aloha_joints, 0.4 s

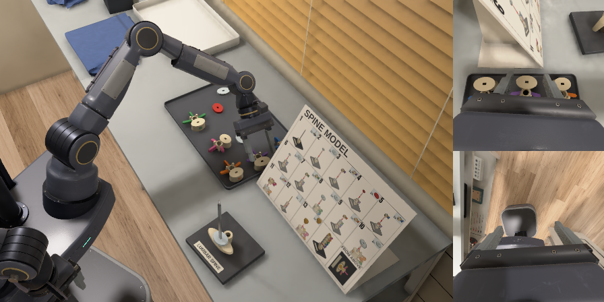R joints -20 8 3 104 -19 77 29, 370 -150 1043, 0 0 -100, 0 -100 0, 110. L joints 83 43 42 76 4 51 87, 446 565 848, 56 -35 -75, -52 -85 1, 63. Torso joints 466. Base. Camera 866 -298 1981, -35 55 -76, 85 53 -1
[1.440, 0.743, 0.731, 1.335, 0.068, 0.888, 1.518, 0.57, -0.353, 0.139, 0.057, 1.820, -0.337, 1.341, 0.514, 1.00, 0.466, 0.000, 0.000, 0.000]

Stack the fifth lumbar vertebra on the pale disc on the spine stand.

[1.432, 0.770, 0.723, 1.322, 0.053, 0.873, 1.513, 0.57, -0.353, 0.138, 0.056, 1.820, -0.337, 1.342, 0.514, 1.00, 0.466, 0.000, 0.000, 0.000]
